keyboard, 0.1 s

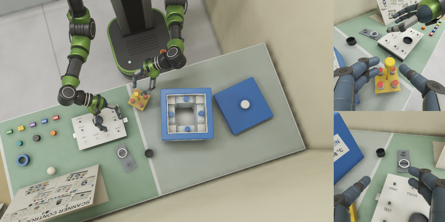R -250 1200 123, 50 58 -65, -79 0 -61, 69, tips 0 -44 146, 12 43 147, -12 42 147. L -119 1171 280, -49 57 -66, -80 0 60, 35, tips 0 26 146, 12 -26 147, -12 -26 147. Base. Camera 1350, 1 99 15, 100 -1 0

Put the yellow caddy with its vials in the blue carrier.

L> a3 f5 s3 x10 thumb 0 -2 0 index 0 2 0 middle 0 2 0
